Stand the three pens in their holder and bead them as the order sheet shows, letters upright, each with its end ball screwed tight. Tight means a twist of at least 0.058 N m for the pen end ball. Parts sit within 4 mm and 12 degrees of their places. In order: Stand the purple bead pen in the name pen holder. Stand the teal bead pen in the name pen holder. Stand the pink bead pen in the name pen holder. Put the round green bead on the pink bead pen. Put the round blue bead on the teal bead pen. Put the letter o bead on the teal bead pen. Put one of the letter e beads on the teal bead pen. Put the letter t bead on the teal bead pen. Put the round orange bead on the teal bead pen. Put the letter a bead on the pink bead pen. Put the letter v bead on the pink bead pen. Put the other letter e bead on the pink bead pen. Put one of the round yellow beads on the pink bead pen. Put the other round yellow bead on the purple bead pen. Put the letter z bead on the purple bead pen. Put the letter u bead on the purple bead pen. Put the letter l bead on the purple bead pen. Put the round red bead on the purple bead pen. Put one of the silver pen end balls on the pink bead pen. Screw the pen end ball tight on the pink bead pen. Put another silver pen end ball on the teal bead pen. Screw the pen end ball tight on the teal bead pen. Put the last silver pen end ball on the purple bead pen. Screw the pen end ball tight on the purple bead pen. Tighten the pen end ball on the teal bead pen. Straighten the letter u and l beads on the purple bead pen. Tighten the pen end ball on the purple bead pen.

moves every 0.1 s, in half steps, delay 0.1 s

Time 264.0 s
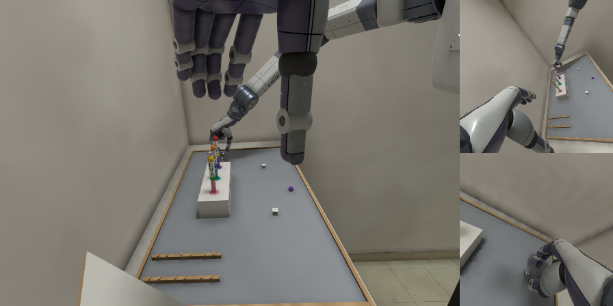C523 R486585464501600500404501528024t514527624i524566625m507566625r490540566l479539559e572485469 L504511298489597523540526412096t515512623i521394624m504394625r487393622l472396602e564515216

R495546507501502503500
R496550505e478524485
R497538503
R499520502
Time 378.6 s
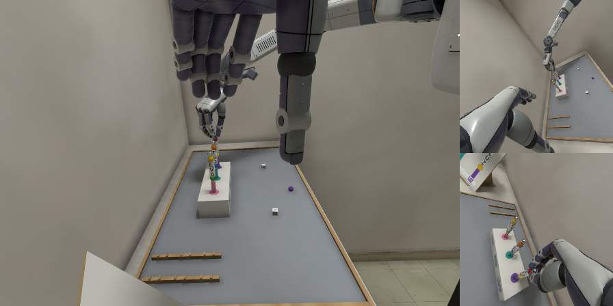C523 R484555421500600500420500440003t515537624i524554625m506556625r490540561l479540555e571476469 L504511298489597523540526412096t515512623i521394624m504394625r487393622l472396602e564515216

R501498498500546500500l500500498
R499498497500546500500r500501497l500500498
R498500499500548500500l500501498
R500500500500548500500r500501498
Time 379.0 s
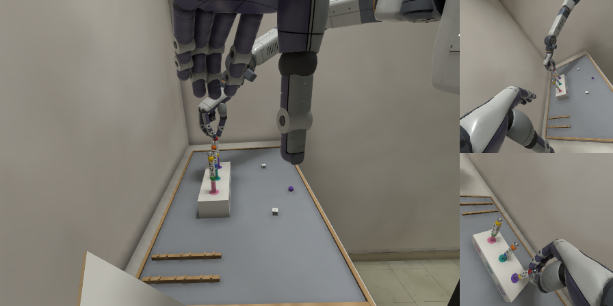C523 R484555420500600500404500470003t514537624i524554625m506556625r490541558l479540553e571476469 L504511298489597523540526412096t515512623i521394624m504394625r487393622l472396602e564515216

R500500500500546500500
R498498499500546500500
R498500499500548500500t504511496r499501499l500501499
R498500499500546500500
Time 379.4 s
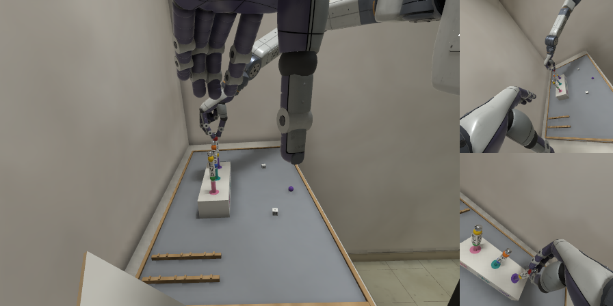C523 R484555420500600500400500505003t513537624i524554625m506556625r490541557l479541552e569478468 L504511298489597523540526412096t515512623i521394624m504394625r487393622l472396602e564515216

R498498499500546500500
R498500499500548500500t505511497m500493497r500502499
R498500499500548500500t506513496i498495498m500492496
R498498499501546498500t507515495i498494498m500491496
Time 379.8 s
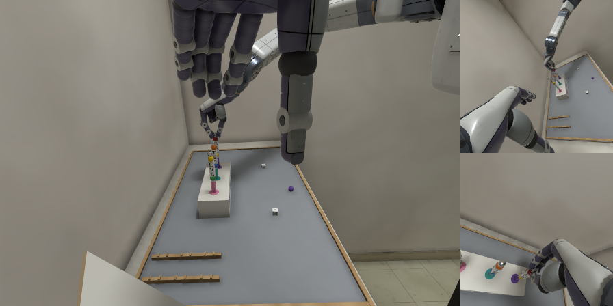C523 R484555420500600499408500539003t513537624i524553625m506556625r490543556l478542551e563479465 L504511298489597523540526412096t515512623i521394624m504394625r487393622l472396602e564515216

R498500499501546498500e465498479
R498500499500548500500t507516494
R498500499500540500500
R498500499501522498500
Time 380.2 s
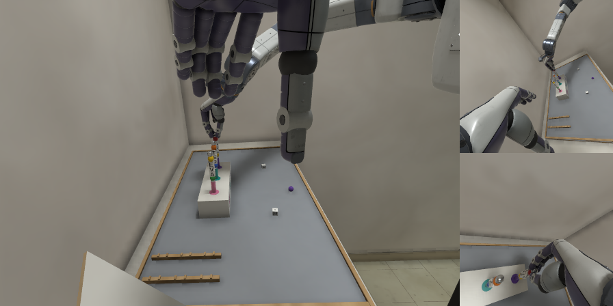C523 R484555420499600499427500568003t513537624i523553625m507556626r490543556l478542551e556480460 L504511298489597523540526412096t515512623i521394624m504394625r487393622l472396602e564515216

hold
hold
R500500500500496500500t507514495i499496498
R500500500500486500500t503506498i500498499m499496498
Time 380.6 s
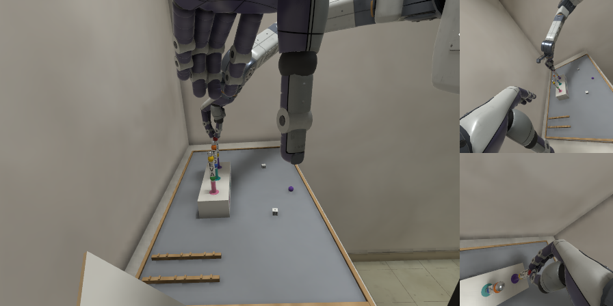C523 R484555420500600500430500572003t513537624i523553625m507556626r490543556l478542551e556480460 L504511298489597523540526412096t515512623i521394624m504394625r487393622l472396602e564515216

R500500500500452500500t500499500i500501500m500501500
R500500500498418499500t500497500i500503500m500503500e556488538
R502500501498404499500t500495500i500505500m501505500
R504500501500402500500t501492500i501510500m500509500r500498504l500499503
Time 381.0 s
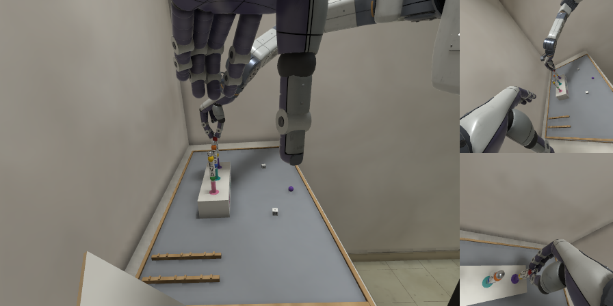C523 R484555420501600500407501537008t513534624i524555625m507558626r490543556l478542551e565478466 L504511298489597523540526412096t515512623i521394624m504394625r487393622l472396602e564515216

R503500503499414502500t502495500i500509500m500506499r500499503e539482521 Le500500500
R501500503497430501500t502498501m499503500r500498507l501498506
R499500502498438499500r500499504l500499503
R499500502498440499500t501506500i500497500m500495500r500498506l501499505
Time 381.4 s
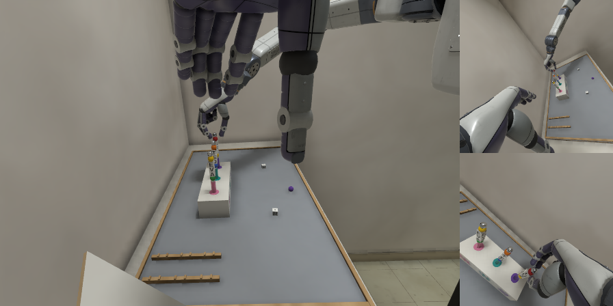C523 R484555420501600500403501477021t515528624i524564625m506565625r490541561l478540556e571475469 L504511298489597523540526412096t515512623i521394624m504394625r487393622l472396602e564515216

R499500502499444502500t500507500r500499504
R499500502499446502500m500494500
R500500500500446500500t500504500i500496500m500495500e494526498 Le500500500
R500500500500462500500t500505500m500495500
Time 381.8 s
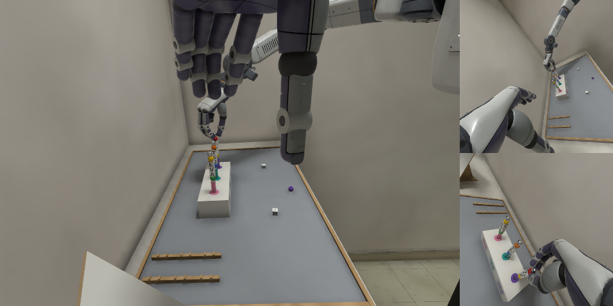C523 R484555421500600500420500440010t515535625i524561625m506559625r490540566l479539559e570477469 L504511298489597523540526412096t515512623i521394624m504394625r487393622l472396602e564515216

R500500500500482500500t500505500i500496501m500494500
Rt500499500i500496501m500500499
Rt500503499i499499500m500498499
Rt501511496i499498498m499496497r500500499l500500499
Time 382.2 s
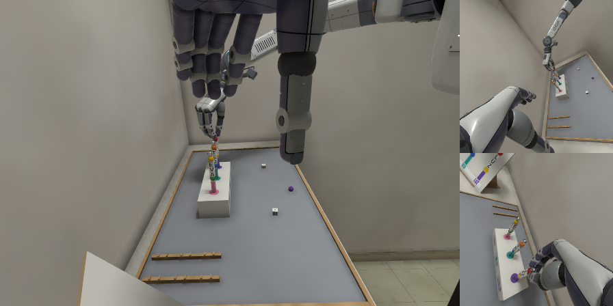C523 R484555421500600500428500430007t515535625i524558626m507556626r490540566l479539559e570479469 L504511298489597523540526412096t515512623i521394624m504394625r487393622l472396602e564515216

Rt501516495i499497498m499494498r500500497l500500497
R500500500500514500500t501514496i499495498
R500500500500532500500t500511496m500495498r500500497e513500505
R503500499500544500500i498493497r500500497l501501498
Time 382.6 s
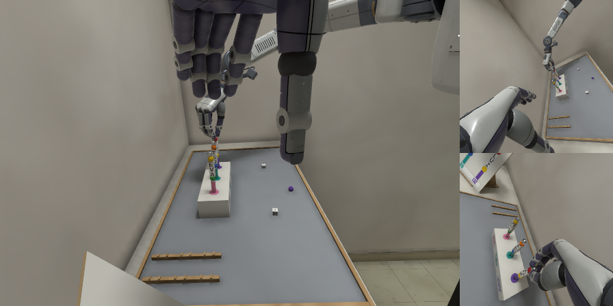C523 R484555421501600500423500436003t515539624i524560626m506555625r490540563l479539557e571478469 L504511298489597523540526412096t515512623i521394624m504394625r487393622l472396602e564515216

R503500499500546500500l501501498
R501500498500546500500t501512496r500500497l501501498
R499500497500546500500r500500497l500500498
R498500499500548500500l500500498
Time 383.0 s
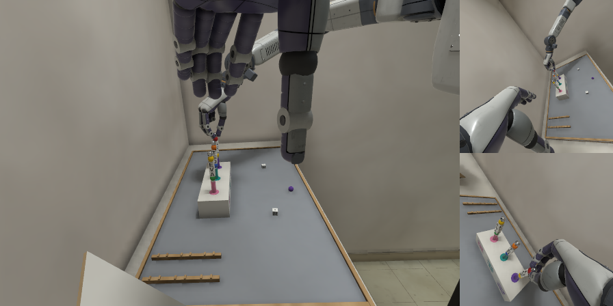C523 R484555421501600500406501465003t514538624i523558625m506555625r490540560l479540554e572478470 L504511298489597523540526412096t515512623i521394624m504394625r487393622l472396602e564515216

R498500499500548500500t503514495i499494498m500493497r500501498l500500498
R498498499500548500500t504515494m500492496r500501498l500501498
R497498497500548500500t505516494i499494498e480502491
R497500497500546500500r499501499
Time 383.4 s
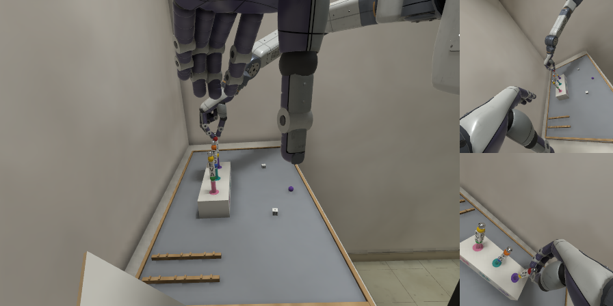C523 R484555421501600500400501500003t513539624i524557624m506556625r490541557l479541552e570479469 L504511298489597523540526412096t515512623i521394624m504394625r487393622l472396602e564515216

R496500499500546500500l500501499
R499500497500548500500
R499500497500548500500t508515495r500502499
R497500497500546500500e466502481
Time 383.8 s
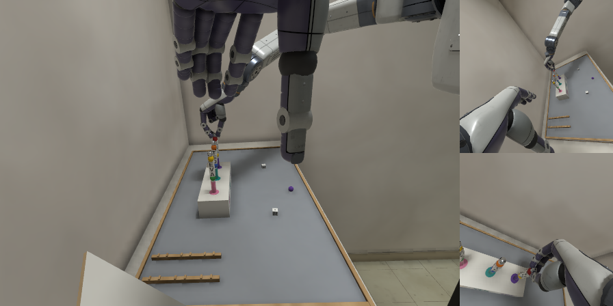C523 R484555420500600499406500534002t511539624i524557624m507555625r490541556l478542551e565481466 L504511298489597523540526412096t515512623i521394624m504394625r487393622l472396602e564515216

R497500497501546498500
R497498497501548498500t510515495i498494498
R497498497501546498500
R497500497501532498500t511515495i498492497m499497499
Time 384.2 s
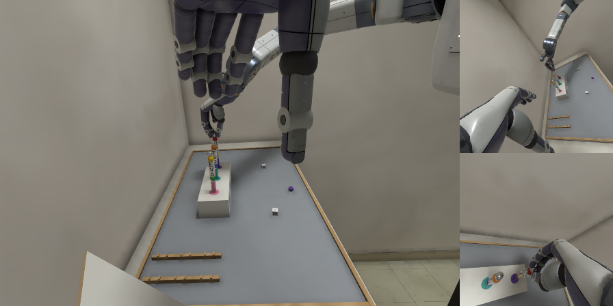C523 R484555420500600500423500564000t510540623i524558625m506551623r490543556l478542551e558482461 L504511298489597523540526412096t515512623i521394624m504394625r487393622l472396602e564515216

hold
R498500499500504500500
hold
Rt512515495i498491497
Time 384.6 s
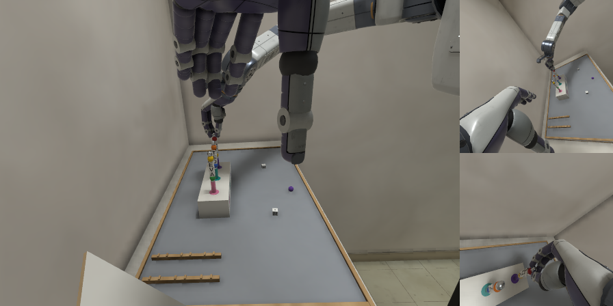C523 R484555420499600500431500572000t511540623i524558625m505552624r490543556l478542551e556482460 L504511298489597523540526412096t515512623i521394624m504394625r487393622l472396602e564515216

Rt511513495i498492497m500498499
R498500499501498498500t505506499i499496499m500499500
R497500501501492498500t497500500i500501500m500500499
R497500501499464497500t496498500i500503500m500502500e524490517
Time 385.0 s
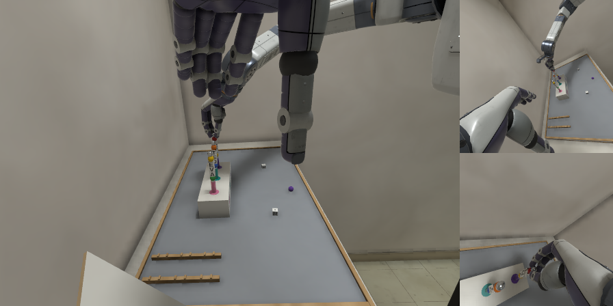C523 R484555420500600500430500571001t514539624i524558625m505552624r490543556l478542551e557482460 L504511298489597523540526412096t515512623i521394624m504394625r487393622l472396602e564515216

R500502500498426499500t498497499i500505500m500505500
R502500501498406499500t500491499i500509500m500511501r500499502l500499501
R502500501500400500500t503491500i500506500m501514502r500498506l501498505e560484535
R500500500499412502500t503494500i499501500r500499504l500498504
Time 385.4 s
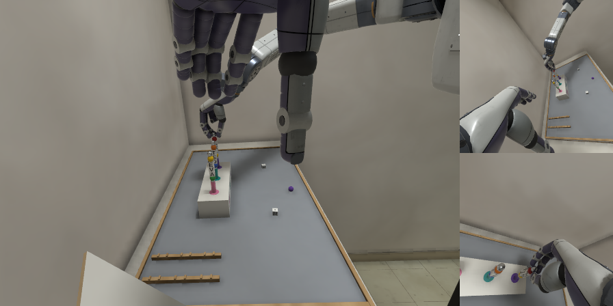C523 R484555420501600500403501524014t512533624i524565625m505559624r490542557l478542551e568479468 L504511298489597523540526412096t515512623i521394624m504394625r487393622l472396602e564515216

R500500500497426501500t502498501m501503501r500497504l501498504e525482513
R501500503498436499500t501500500m500499500r500498504l500499504
R501500503498442499500t501505500i500496500m500495500r500499505l501499505
R501502503500444500500m500495500r500501504
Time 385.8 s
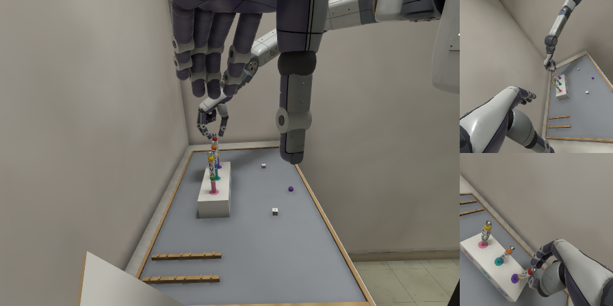C523 R484555420501600500405501469020t514529624i523564625m506565625r490539563l478539557e572476469 L504511298489597523540526412096t515512623i521394624m504394625r487393622l472396602e564515216

R499500504499444502500i500496500m500495500
R499500502500444500500t500503500i500496500m500495500
R500500500500456500500t500503500i500496500m500495500
Rt500503500i500496500m500495500
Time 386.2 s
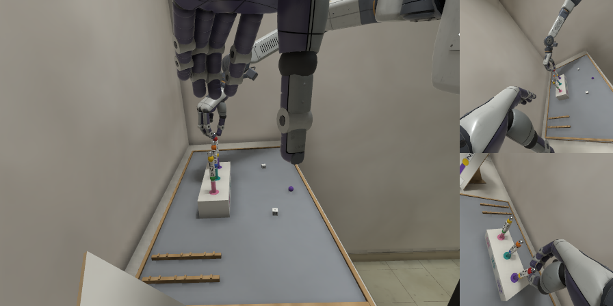C523 R484555421501600500424501435009t515535624i524559625m506558625r490540566l479539560e570478469 L504511298489597523540526412096t515512623i521394624m504394625r487393622l472396602e564515216

R501500498500494500500t500499500i500495500m500495500
Rt500502499i500499499m500499499
Rt501510497i499497499m500497498r500500498l500501498
Rt502517495i499496498m500496497r500500497l501500497
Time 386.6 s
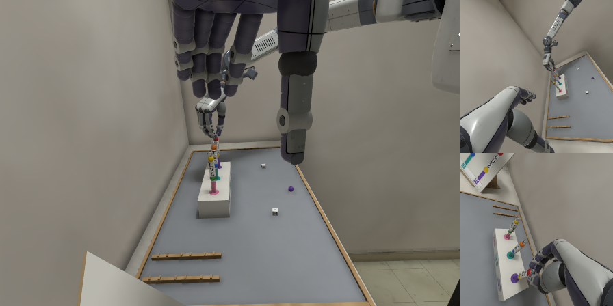C523 R484555420500600500428500430007t515534624i524557625m506555625r490540566l479539560e570478469 L504511298489597523540526412096t515512623i521394624m504394625r487393622l472396602e564515216

R500500500500510500500t502517495i499494498m499494497l501500497
R500500500500530500500t501515495i498492497m499493497r500500497l501500497
R502500501500542500500i498491497m500493497r500500497
R501500498500546500500t502510496m500495498r500500497l500500498
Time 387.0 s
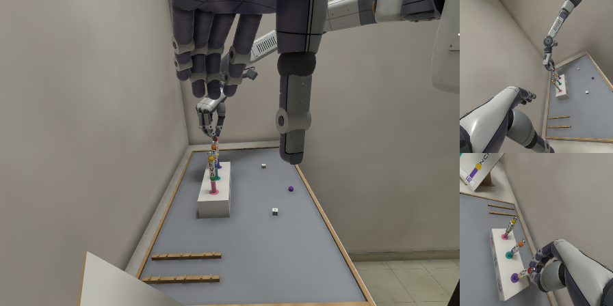C523 R484555421501600500419501442002t514539623i524558625m505553624r490540562l479539556e571477469 L504511298489597523540526412096t515512623i521394624m504394625r487393622l472396602e564515216

R499500497500546500500t503508497i498492497m500497499r500500497l500500498
R499500497500546500500t503509497l500500498
R501500498500546500500t504512496m500496498r500501497l500501498
R501500498500548500500t504515495i499492497m500495497l500501498
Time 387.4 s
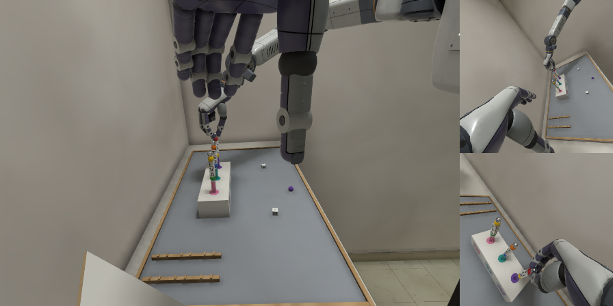C523 R484555421501600500404501472003t513537624i523556625m506554625r490540559l479539554e572477469 L504511298489597523540526412096t515512623i521394624m504394625r487393622l472396602e564515216

R498500499500548500500t505515495m500493497
R498500499500546500500r499501499l500501499
R499500497500546500500l500501499
R499498497500548500500
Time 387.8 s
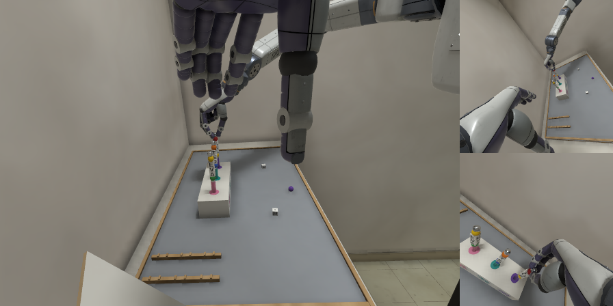C523 R484555421500600500400500506002t513538623i524555625m506555625r490541557l478541552e569479468 L504511298489597523540526412096t515512623i521394624m504394625r487393622l472396602e564515216

R499500497500548500500t506515495m499492496r500501499l500501499
R497500497500546500500
R496500499501546498500
R496500499501548498500t510515495i498495498r500501499e461500477
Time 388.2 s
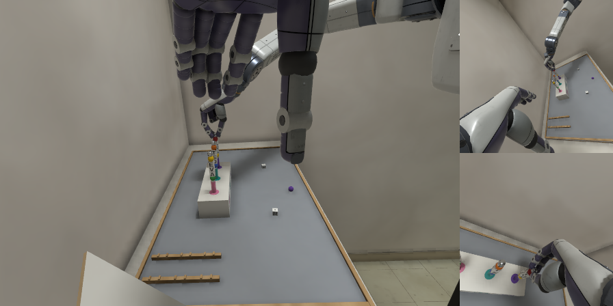C523 R484555420500600499408500540001t510538623i524553624m506555625r490542556l478542551e564481465 L504511298489597523540526412096t515512623i521394624m504394625r487393622l472396602e564515216

R498500499501548498500
R498500499501548498500
R498500499501538498500t513515495
hold
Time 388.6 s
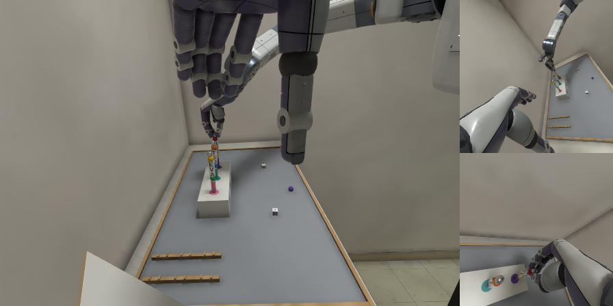C523 R484555420500600500427500569001t510539623i524554624m506555625r490543556l478542551e557481461 L504511298489597523540526412096t515512623i521394624m504394625r487393622l472396602e564515216

hold
hold
Rt513515495i497492497
R496500499500486500500i497491496m500497498
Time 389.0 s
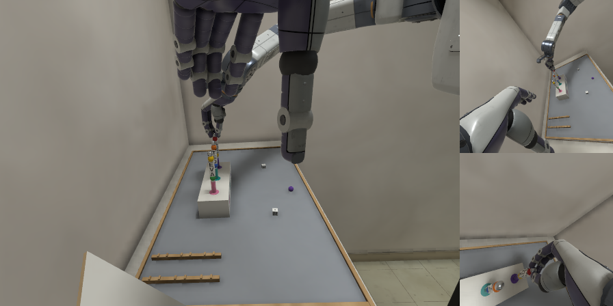C523 R484555420500600500430500572000t512539623i525556625m505551623r490543556l478542551e556481460 L504511298489597523540526412096t515512623i521394624m504394625r487393622l472396602e564515216

R496500499498458499500
R498500499498436499500i497489496m501500500e543490529
R500500500500430500500
R501500498500442500500t505508497i499494498m500500501
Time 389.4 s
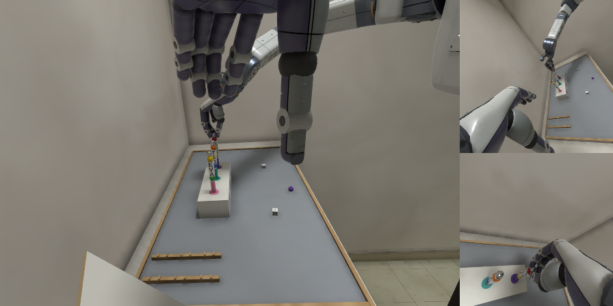C523 R484555421500600500410500544000t515539624i523558626m506550623r490543556l478542551e564480466 L504511298489597523540526412096t515512623i521394624m504394625r487393622l472396602e564516216

R499500497500466500500t498500500i501499500m499500500
R499500497500486500500t497498500i501501500m499502500
Rt498496500i500503499m500505500
R500500500498498499500t500491500i500508499m500514501r500499502l500499501
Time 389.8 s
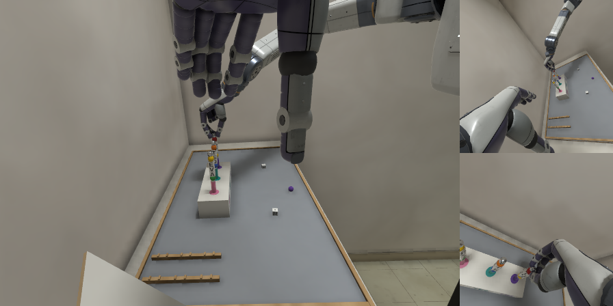C523 R484555420500600500403500523003t513537624i524560626m505550623r490543556l478542551e567480467 L504511298489597523540526412096t515512623i521394624m504394625r487393622l472396602e564515216

Rt501491500i499509499m501517501r500498506l501497503
Ri500504500m501516501r500499504l500499504
Rt501497500m501505501r500497504l500499503
Rm500499501r500499505l501499505
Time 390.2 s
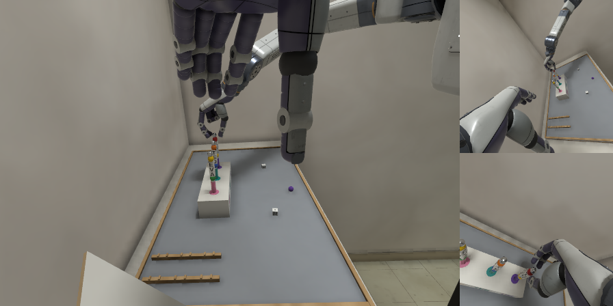C523 R484555420500600499402500522025t514528624i524567625m506569624r490541560l478540554e567479467 L504511298489597523540526412096t515512623i521394624m504394625r487393622l472396602e564515216

R502490501m500497501
R503470499r500501503l501500504
R499462485r500500502l500500502
R499472461t501500500r500500501
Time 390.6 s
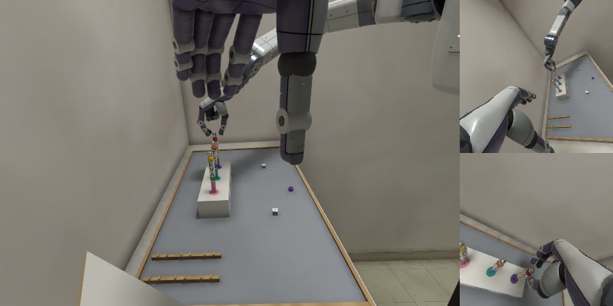C523 R484551420500600500403500522024t514527624i524566625m506566625r490540565l479539559e568478468 L504511298489597523540526412096t515512623i521394624m504394625r487393622l472396602e564515216

R499486444e466488483
R497492439e460492475
R496494441e463498478
R500498447e464502476
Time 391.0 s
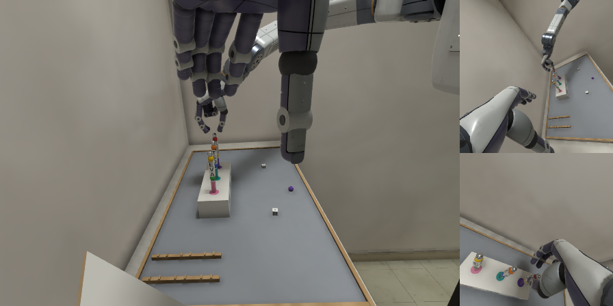C523 R483547408500600500402500522024t515527624i524566625m506566625r490540566l479539559e560477463 L504511298489597523540526412096t515512623i521394624m504394625r487393622l472396602e564515216

R501498462
R500498483
hold
hold
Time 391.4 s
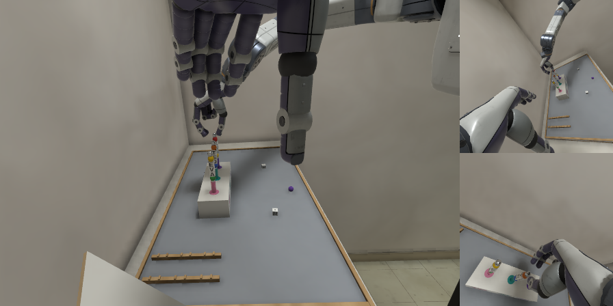C523 R484547402500600500402500522024t515527624i524566625m506566625r490540566l479539559e557477461 L504511298489597523540526412096t515512623i521394624m504394625r487393622l472396602e564515216

hold
hold
R501518503
R505536504502500501500
R505538504
